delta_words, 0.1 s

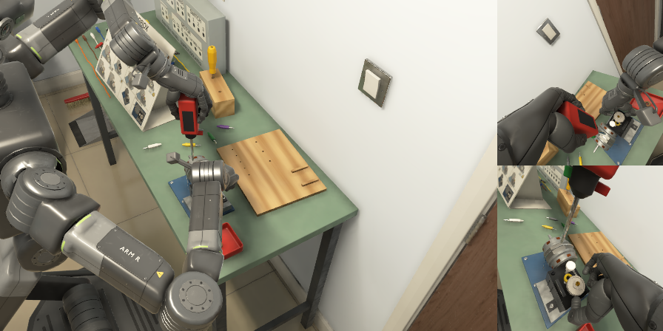R -77 908 770, -19 98 8, 41 0 91, 30, tips 16 16 107, 16 78 107, 6 44 73, -10 41 62, -22 40 56. L -125 695 823, 2 100 -1, -99 2 -11, 35, tips 5 -20 123, 22 -69 125, 5 -71 126, -13 -71 122, -27 -67 109. Base. Camera 992, 2 72 69, 100 -3 0

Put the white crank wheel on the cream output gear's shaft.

R up 7 away 1 tipaway 4 tipleft 8 open 1t500499500i500500500m500500502r500500502l501500502 L right 1 up 1 near 3 tipaway 0 close 15t510461487i499521493m500512496r501505499l500500500 B500500500
